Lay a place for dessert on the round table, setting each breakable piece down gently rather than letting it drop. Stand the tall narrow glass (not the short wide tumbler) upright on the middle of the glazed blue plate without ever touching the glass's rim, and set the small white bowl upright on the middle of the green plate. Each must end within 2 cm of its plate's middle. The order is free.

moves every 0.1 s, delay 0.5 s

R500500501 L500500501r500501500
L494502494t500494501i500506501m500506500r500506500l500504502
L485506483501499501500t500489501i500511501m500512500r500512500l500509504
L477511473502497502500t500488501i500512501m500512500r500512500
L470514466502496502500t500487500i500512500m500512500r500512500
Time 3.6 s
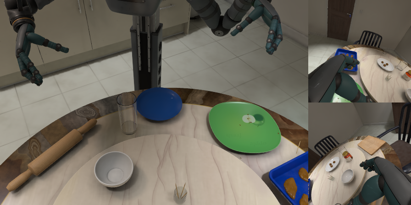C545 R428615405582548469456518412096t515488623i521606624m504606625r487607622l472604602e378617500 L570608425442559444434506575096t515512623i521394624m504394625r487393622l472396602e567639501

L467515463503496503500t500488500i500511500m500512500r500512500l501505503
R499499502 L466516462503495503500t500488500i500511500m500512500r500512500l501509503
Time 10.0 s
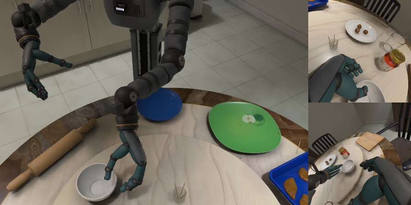C545 R428628405582548469456518412096t515488623i521606624m504606625r487607622l472604602e378630500 L474664341445560442417469547033t515477624i521429625m504430625r488430622l473426609e514636438

Lt500496500i500504500m500505500r500505500l500505500
L501499502t500496500i500504500m500505500r500505500l500506500
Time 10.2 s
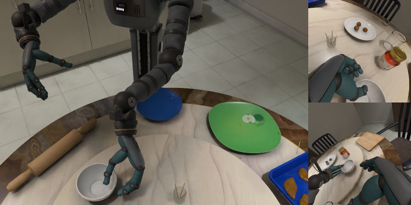C545 R428628405582548469456518412096t515488623i521606624m504606625r487607622l472604602e378630500 L473666340445560442417469547030t516476624i521431625m504432625r488432622l473428609e513636438

Lt500496500i500504500m500505500r500505500l500506500
Lt500496500i500504500m500505500r500505500l500506500
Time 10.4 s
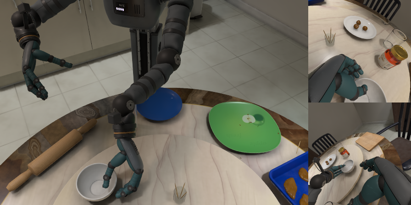C545 R428628405582548469456518412096t515488623i521606624m504606625r487607622l472604602e378630500 L473668339445560442417469547025t515475624i521434625m504436625r488435622l473430609e512635438

Lt500496500i500504500m500500499r500505500l500506500
Lt500496500i500505500m500499500r500505500l500506500
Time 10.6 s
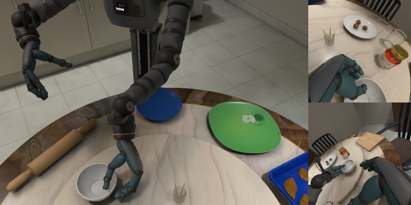C545 R428628405582548469456518412096t515488623i521606624m504606625r487607622l472604602e378630500 L472669339445560442417469547020t515473624i521436625m504439625r488438622l473434609e511634438

Lt500496500i500505500l500505500
Lt500497500i500505500
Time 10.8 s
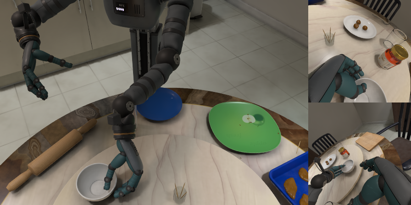C545 R428628405582548469456518412096t515488623i521606624m504606625r487607622l472604602e378630500 L472669339445560442417469547015t515470624i521438625m504442625r488442622l472437609e511634438

Lt500501500i500505500
Lt501490497i500504498m500503499
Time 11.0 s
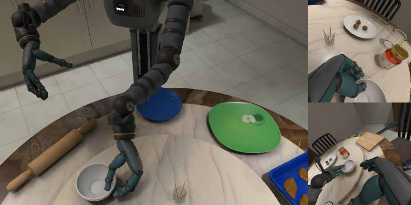C545 R428628405582548469456518412096t515488623i521606624m504606625r487607622l472604602e378630500 L472669339445560442417469547011t515468624i521441625m504444626r488445622l472441610e511634438

Lt502479492i499509495m500506497
Lt503471487i499512493m500508496
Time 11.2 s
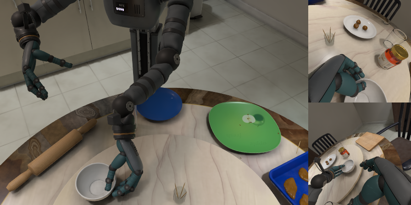C545 R428628405582548469456518412096t515488623i521606624m504606625r487607622l472604602e378630500 L472669339445560442417469547008t515466624i521444625m504443625r488448622l472445610e511634438

Lt503474488m500509496
Li499513494r500501500l500501500
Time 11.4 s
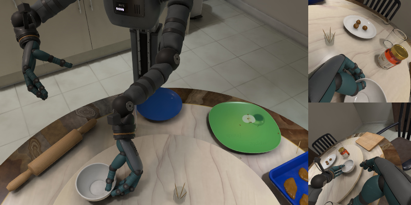C545 R428628405582548469456518412096t515488623i521606624m504606625r487607622l472604602e378630500 L472669339445560442417469547006t515465625i521447626m504442626r488449622l472447610e511634438

Lm501510496
Lt503476489
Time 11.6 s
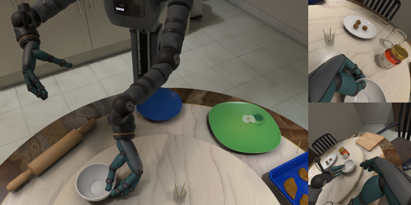C545 R428629405582548469456518412096t515488623i521606624m504606625r487607622l472604602e378630500 L472669339445560442417469547002t515462624i521448624m504443625r488449622l472447610e511634438

Li499514494
hold
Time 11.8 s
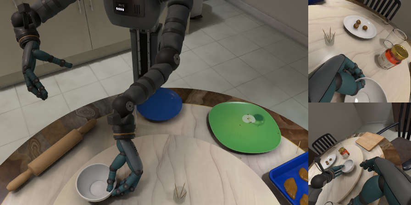C545 R428628405582548469456518412096t515488623i521606624m504606625r487607622l472604602e378630500 L472669339445560442417469547000t515461623i521448624m504443625r488449622l472447610e511634438

hold
L502491503
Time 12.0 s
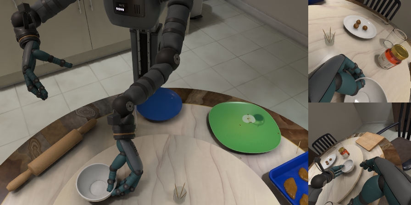C545 R428628405582548469456518412096t515488623i521606624m504606625r487607622l472604602e378630500 L472669339445560442417470547000t515461623i521448624m503443625r488449622l472447610e511634438

L503482503
L508475506500499500500
